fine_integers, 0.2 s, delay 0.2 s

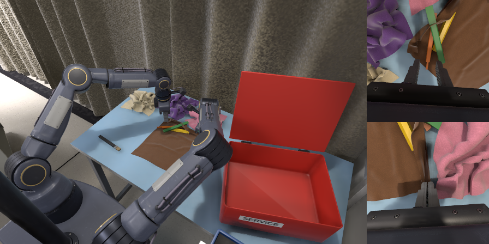R 653 -136 30, 17 13 -98, 98 0 17, 1. L 611 50 85, 6 0 -100, -80 -60 -5, 32. Base. Camera -18 -448 868, 59 37 -72, 54 -84 0
65274,-13642,3016,21766,21944,3332,125,61086,5010,8487,-27837,13973,-793,3173,0,0,0

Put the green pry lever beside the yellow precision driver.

65253,-13633,3015,21765,21934,3334,0,59389,3894,7006,-29802,9788,-166,2561,-7,-9,-2
